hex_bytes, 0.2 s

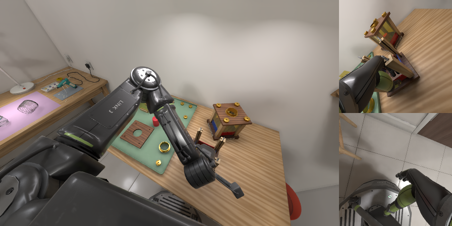R 267 979 -258, -37 77 52, 51 64 -57, 96, tips 15 -12 123, 21 106 124, 4 106 125, -13 107 122, -28 104 102. L 148 513 171, 0 100 3, -55 3 -84, 14, tips 15 -32 124, 24 -61 126, 6 -61 125, -10 -41 65, -21 -39 58. Base. Head 19 48. Camera 1423, 0 74 67, 100 0 0

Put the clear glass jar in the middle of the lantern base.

8008008008008008000008008008008008008008008008008008008008008008008068007DD800800800DA78008008008008008008008008008008008007FE7FF80D800800800800800
